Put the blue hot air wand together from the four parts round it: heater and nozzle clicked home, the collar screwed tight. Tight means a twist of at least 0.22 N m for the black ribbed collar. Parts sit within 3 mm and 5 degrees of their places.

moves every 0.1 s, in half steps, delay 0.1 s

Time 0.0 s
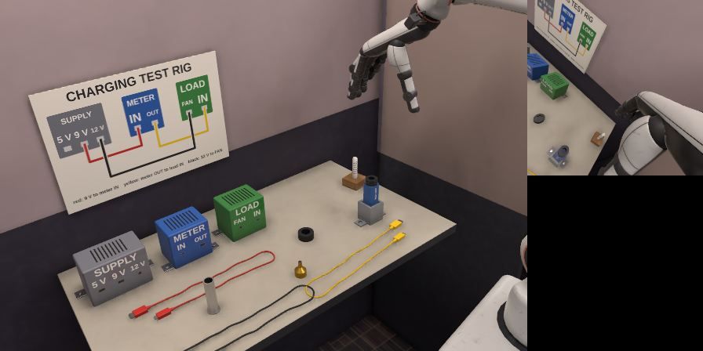C529 R561599513500600500431500573136t521485675i530648677m506649678r482650673l460647646e623547396

hold
Ri499500500m500498500
Ri497500500m500473498r500485502l500497502
Ri494500500m501437479r501441491l502469509
Ri493500499m502423446r502417458l509424494
Rm503446439r503430425l510414454
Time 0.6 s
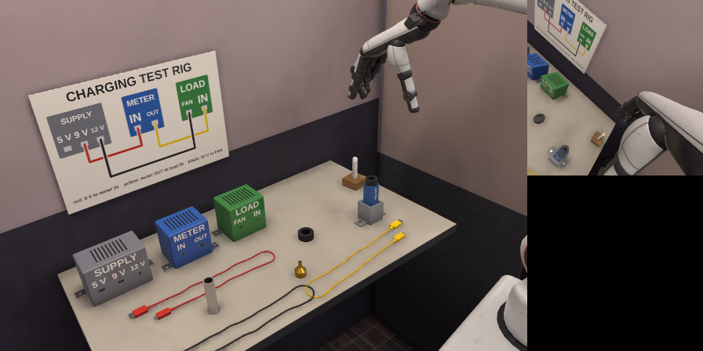C529 R561599513500600500431500573118t521484675i525648677m506599666r483607670l462626654e623547396

Rm502478457r502469435l506446436
R500500500m501496484l501487452
Rm500499491r501500492l499502479
Ri500501500r501500497l501502491
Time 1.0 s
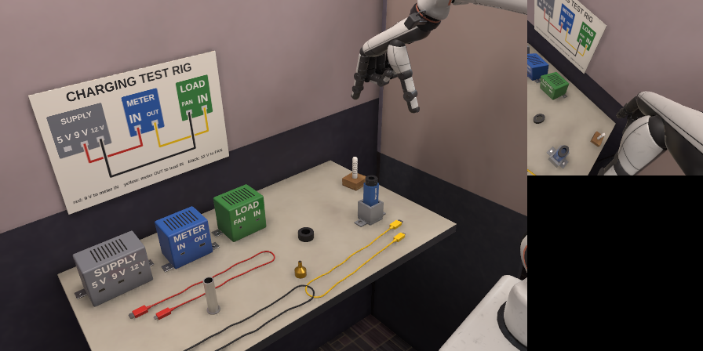C529 R561600513500600500431500573097t521484675i522643678m509562611r485557596l469555591e623547396

R500500502t500506501i500496500
R499502506t500511501i500490500
R498506510500502500500t500513501i500488500
R495508513t500513500i500489500
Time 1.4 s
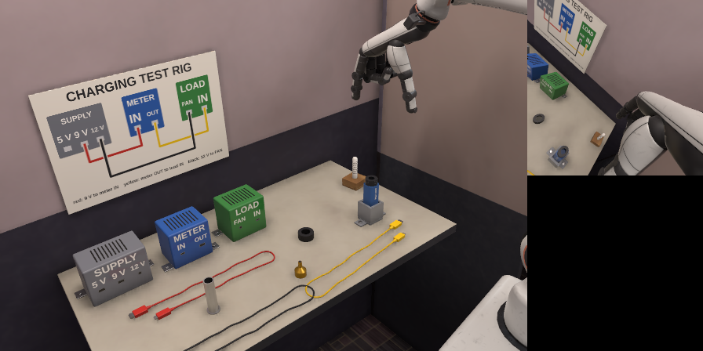C529 R561600513500600500431500573088t522491676i522638678m508562606r486557594l470556585e622547396

R494510517t500512500i500488500
R491512521500502500500t499512500i499488500
R491514523t500513500i500489500
R490516525t500512500i500489500
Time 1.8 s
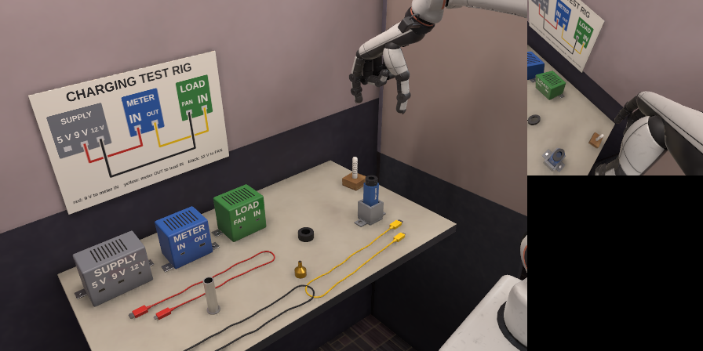C529 R559602517500600500432500574064t521507677i522622678m508562606r486557594l470556584e621547400

R490518528502502500500t500511500i500488500
R489522530t500510500i500488500
R489526530t500510500i500488500
R490528528t500510500i500494500
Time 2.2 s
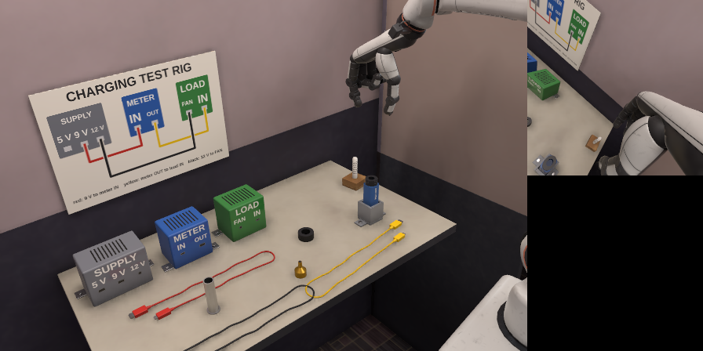C529 R557606523500600500433500574042t521521677i522607678m509562606r486557594l470556584e619547406

R490528526502502500500t500510500i499494500
R490528525t500499500
R491530523500502502500t501508498i501486497m500500497r500501498l500500498
R491532523t500502500i500498500m500501500r499500500l500499500
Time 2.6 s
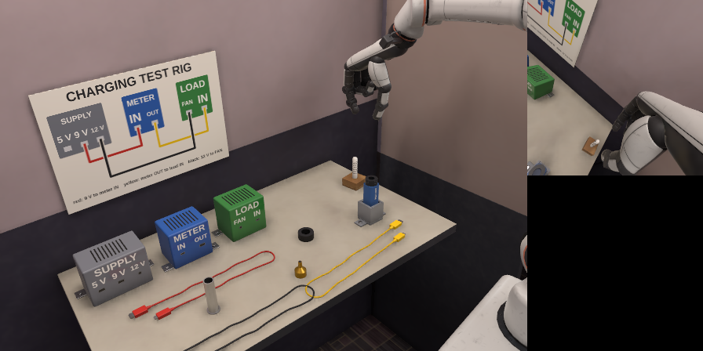C529 R554613529500600500434500575028t521532677i521599678m509562606r486557594l470556584e617547411

R493536521502502500500t500504500m500500501r500500501l500500501
R494536517t499499501i499502501r500500501
R495538515502502500500t500511498i501488497m500500498r500501498l501501498
R495536513t500501500i500500499m500501500r499500500l501500500
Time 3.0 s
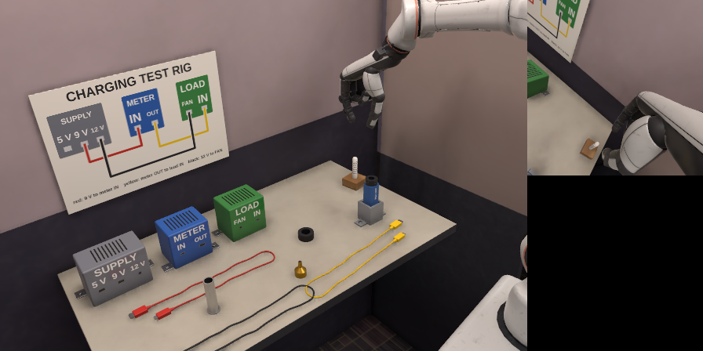C529 R553621534500600499434500576024t521534676i522597678m509562606r486557594l470556585e615547417

R496538509500502500500i499504500m500500501r500500501
R498540508
R499536506502502500500
R499534504
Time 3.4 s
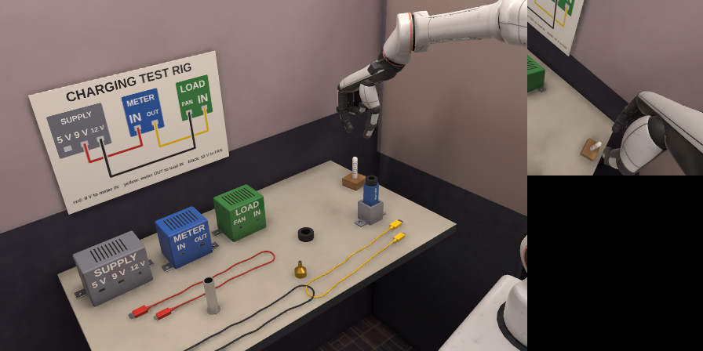C529 R551629537500600499435501576022t521536676i521596678m509562606r486557594l470556585e614548420

R500528502502502500500
R500524502
R500520500
R500518498500502500500
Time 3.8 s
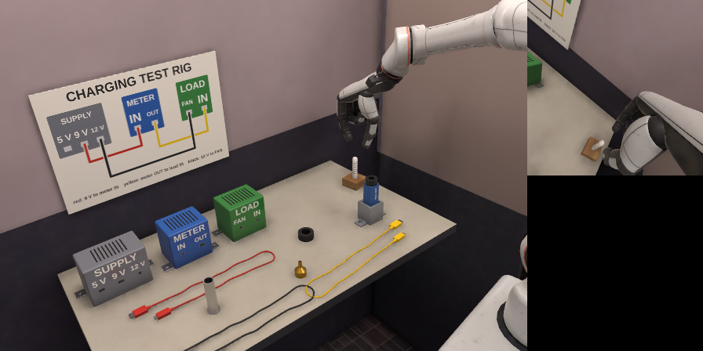C529 R551636538500600500436500577022t521536676i521596678m509562606r486557594l470556585e613548422

R500512498
R500508500
hold
R500502498
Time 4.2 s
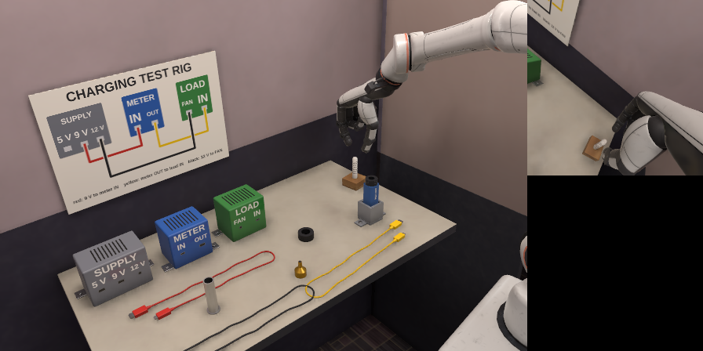C529 R551639538500600500437500578022t521536676i521596678m509562606r486557594l470556585e613548423

hold
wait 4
R502498498
R502496498
hold
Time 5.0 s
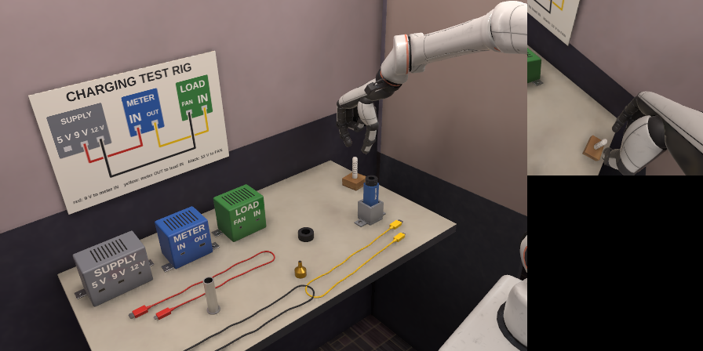C529 R551640538500600500437500578022t521536676i521596678m509562606r486557594l470556585e613548423

hold
R500502498i500501500
R498514500t500505500i500497500
R498528500
R498544500
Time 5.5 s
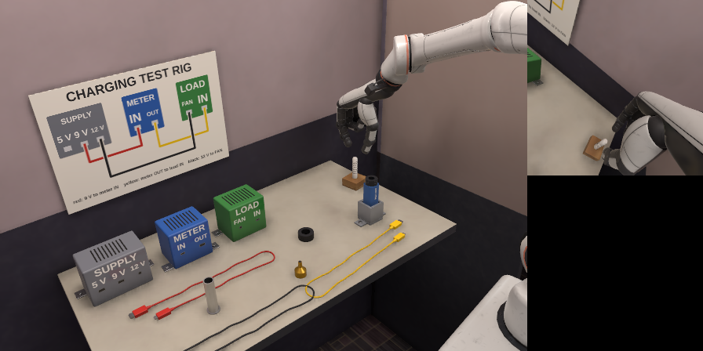C529 R551640538500600500437500578021t521536676i522596678m509562606r486557594l470556585e612548423

R498548500t500503500i500496500
R498542500t500503500
R500528500t500503500i501496500
R502512498t500503500i501496500m499500500
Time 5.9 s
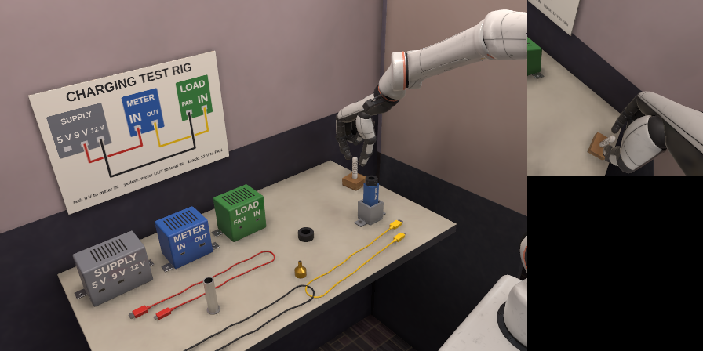C529 R550650538500600499437501578014t522542676i522592678m509561606r486557594l470556585e611549426

Rt499503500i500496500
Rt500503500i500497500
Rt500503500i500496500
Rt500503500i500496500
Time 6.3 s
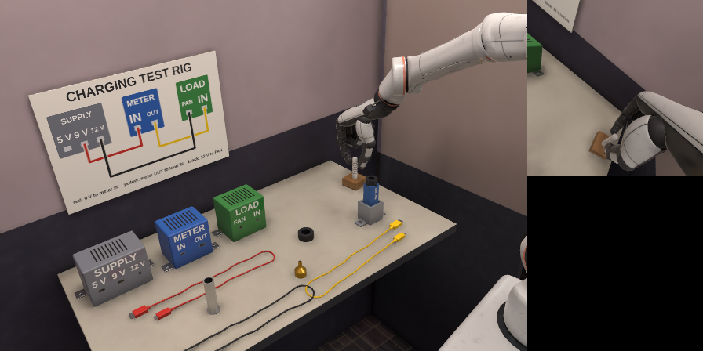C529 R550652538500600500437500578008t521546676i523588678m508561606r486557594l470556585e611549427

Rt500503500i501496500
Rt500503500i501496500
Rt500503500i501496500
Rt500504500i500496500
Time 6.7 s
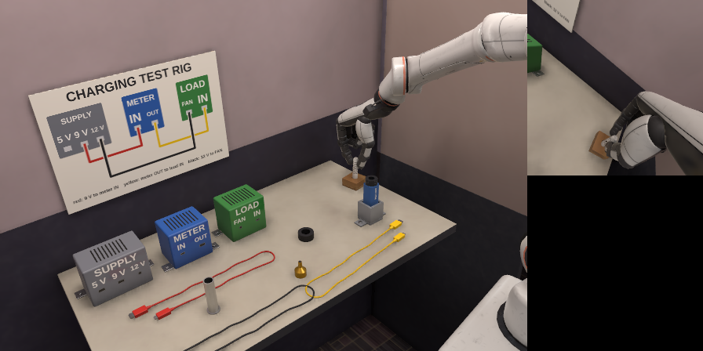C529 R550652538500600500437500578002t522549676i524583678m508561606r486557594l470556585e611549427

Rt500501499i499498499
Rt500506498i499494498m501500497r500500497l500500498
Rt501511497i501489496m501499495r500500496l500500496
Rt501513496i502488496m501500495r500500496l501500496
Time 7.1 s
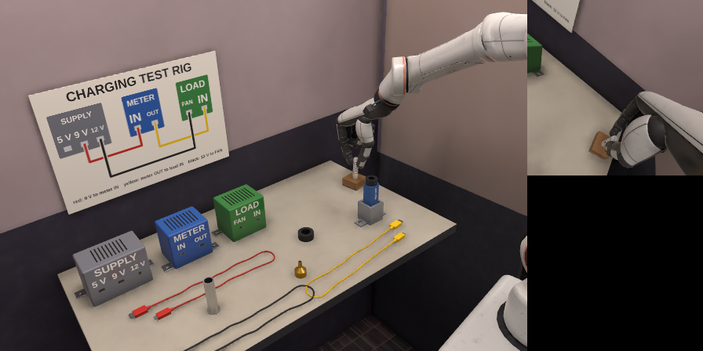C529 R550652538500600500437500578000t521550676i523581678m508561605r486557594l470556584e611549426

Rt501513496i502487496m500500495r500500496l501501496
R500496500t501514496i502486495m500500495r500500496l501501496
R500484500m500500496r500500496
R500466498m500500496r500501496l500501497
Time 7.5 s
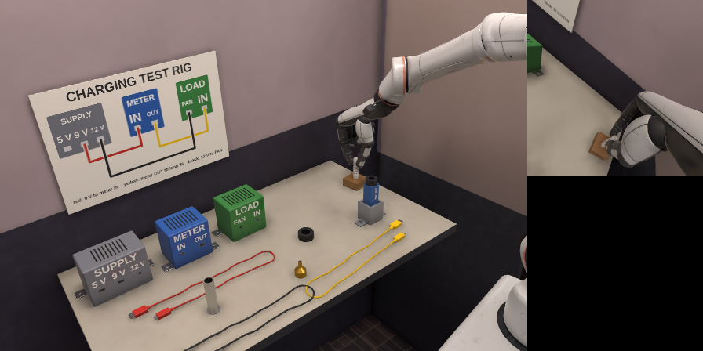C529 R550652538500600500437500578000t521552676i523581678m509562598r486557588l470556579e611549427

R501444494i503485495m500500496r500501496l500501497
R503430488t502515495m500500496r499501496l500501497
R503422468t502516495i503484494m500500496r499501496l500501497
R504424446t502517494i502483493m500501497r499501497
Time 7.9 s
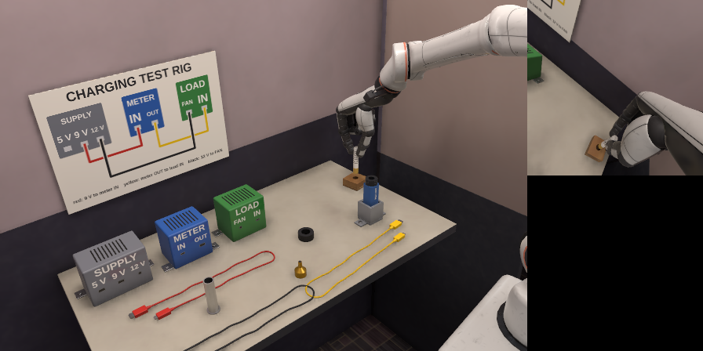C529 R550641537500600500437500578000t521552676i524580678m509562593r486558583l470558575e613548422

R505434430m500501497r500502498l500501498
R508444418m500502498r500502499
R507454413
R506456409498500500500r499502499
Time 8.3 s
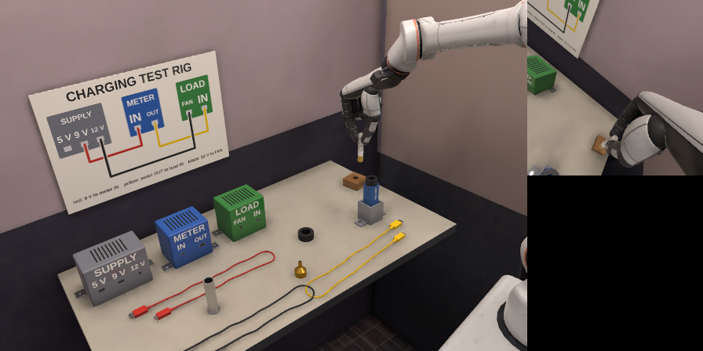C529 R551627523500600501437499578000t521552676i523580678m509563590r486560580l469559572e619547407

R506458407
R508464410
R505482421
R504502437
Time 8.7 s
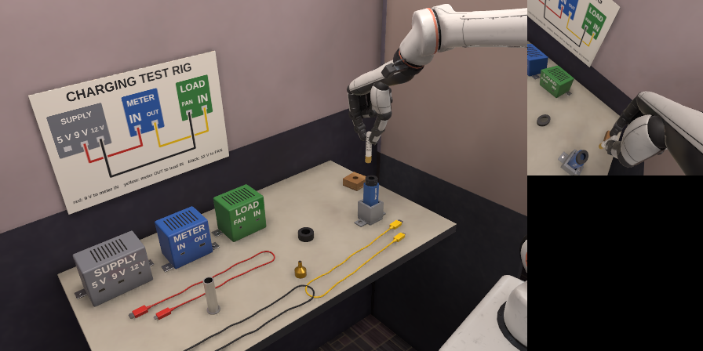C529 R553618503499600502438498578000t521552676i523580678m509564589r485561579l469559572e628549390

R502520464
R501524488
R500518498
hold
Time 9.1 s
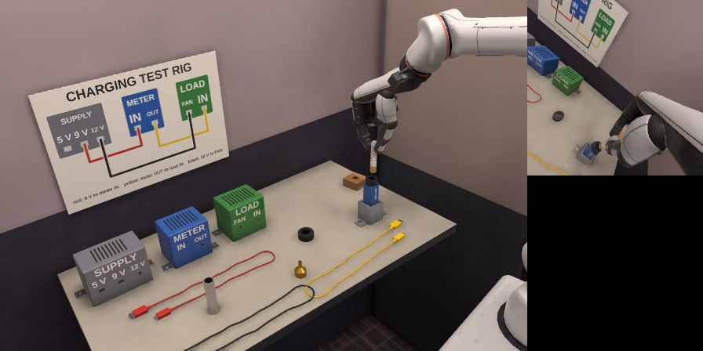C529 R553621495500600501437499578000t521552676i523580678m509564589r485561579l469559572e633551384

hold
hold
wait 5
R500500502
hold
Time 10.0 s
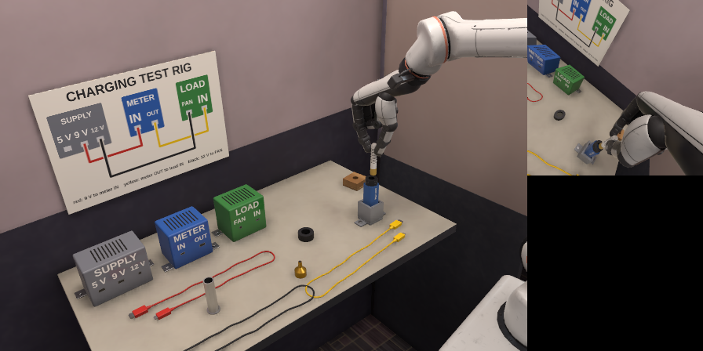C529 R553622495500600500437500578000t521552676i523580678m509564589r485561579l469559572e633551385

hold
hold
R500502500
R498506502
R495508503
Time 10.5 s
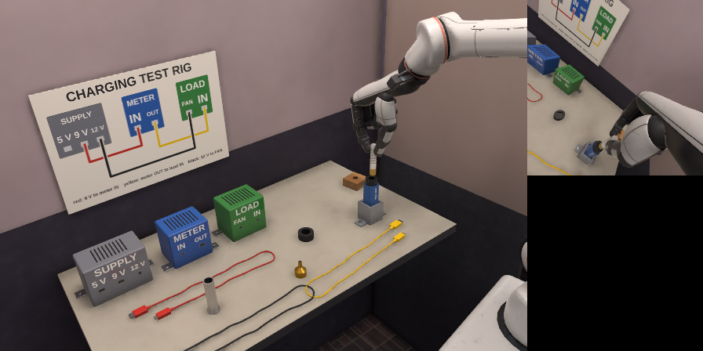C529 R553622495500600500437500578000t521552676i523580678m509564589r485561579l469559572e632551385

R498508502
R500508500
R500510500
R500510500
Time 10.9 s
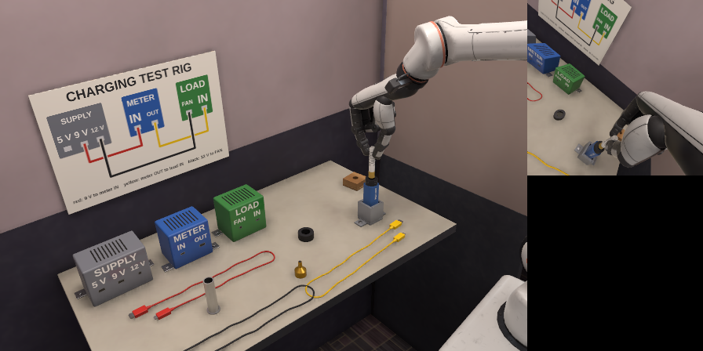C529 R552624495500600500437500578000t521552676i523580678m509564589r485561579l469559572e632550386

R502510500
R502506500
hold
R500504498
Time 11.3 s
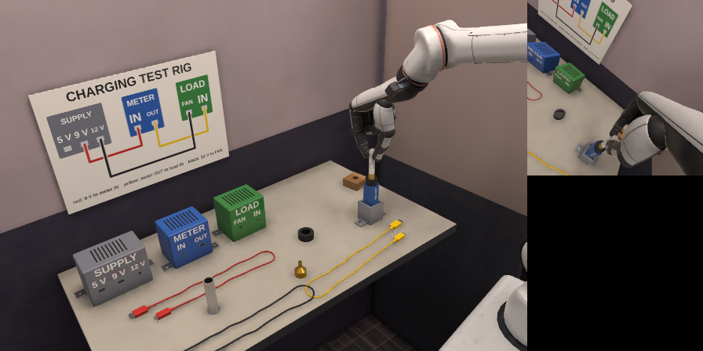C529 R552625495500600500437500578000t521552676i523580678m509564589r485561579l469559572e632550386

hold
hold
R502508500t502520493i504480492
R502514500t502522492i504477491
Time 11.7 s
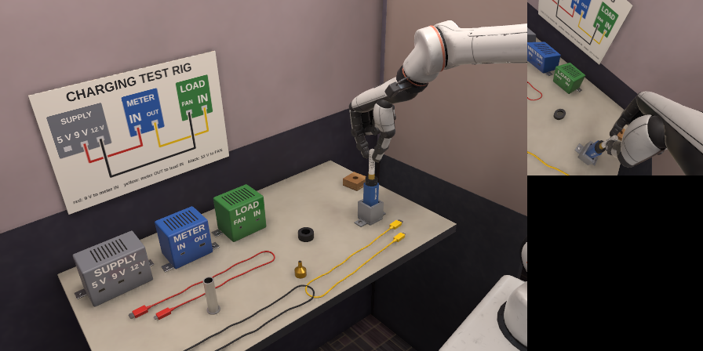C529 R552626495500600500437500578000t521552676i523580678m509564589r485561579l469559572e632550386

R502518500
R502518500t502522492
R502518498
R502522498
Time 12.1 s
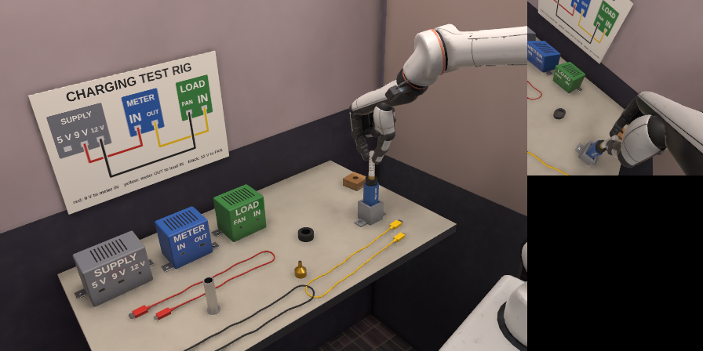C529 R552627495500600501437499578000t520553675i523580678m509564589r485561579l469559572e632550386

R502526498
R505528497
hold
R502522498
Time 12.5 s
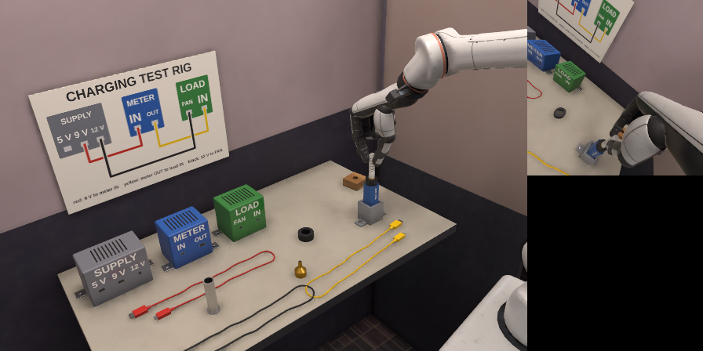C529 R553629495499600501437499578000t520553675i523580678m509564589r485561579l469559572e632550386

hold
hold
R502514498t503517495i503482494
R502506498t501506498i501494498
R502504498t500499500i500501500
